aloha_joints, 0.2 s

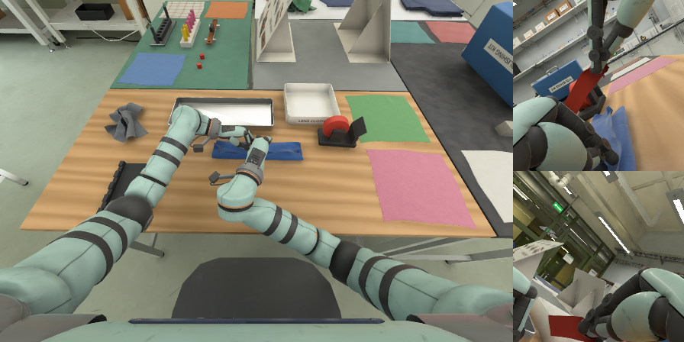R joints 29 0 -54 104 -31 -114 113, 475 -17 926, 73 -21 -65, 55 -38 75, 0, tips 12 42 104, 19 39 104, 2 39 106. L joints 44 15 -15 68 115 -93 -27, 510 22 850, -23 -50 -83, -23 86 -45, 0, tips 11 -48 100, 18 -37 103, 2 -38 105. Torso joints 239. Base. Head 0 52. Camera 134 1 1348, 51 0 -86, 0 -100 0
[0.762, 0.271, -0.257, 1.193, 2.015, -1.617, -0.475, 0.00, 0.011, -0.048, 0.100, 0.018, -0.037, 0.103, 0.002, -0.038, 0.105, 0.508, 0.008, -0.936, 1.809, -0.541, -1.983, 1.980, 0.00, 0.012, 0.042, 0.104, 0.019, 0.039, 0.104, 0.002, 0.039, 0.106, 0.239, 0.000, 0.000, 0.000, -0.001, 0.900]

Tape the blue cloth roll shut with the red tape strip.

[0.762, 0.270, -0.257, 1.192, 2.015, -1.617, -0.476, 0.00, 0.015, -0.060, 0.093, 0.015, -0.025, 0.097, 0.005, -0.031, 0.101, 0.525, 0.023, -0.935, 1.819, -0.501, -1.982, 1.892, 0.00, 0.015, 0.060, 0.095, 0.016, 0.028, 0.098, 0.004, 0.032, 0.102, 0.239, 0.000, 0.000, 0.000, 0.000, 0.899]
